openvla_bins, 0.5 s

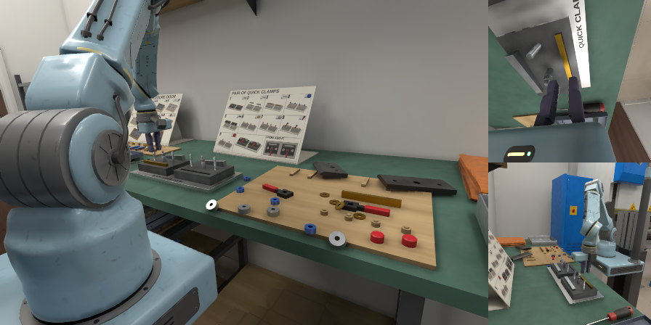R -303 -48 841, 6 96 28, -56 27 -79, 17. Base. Camera 267, -6 -96 -28

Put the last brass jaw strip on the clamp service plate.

205 125 84 128 128 128 62 128 128 128
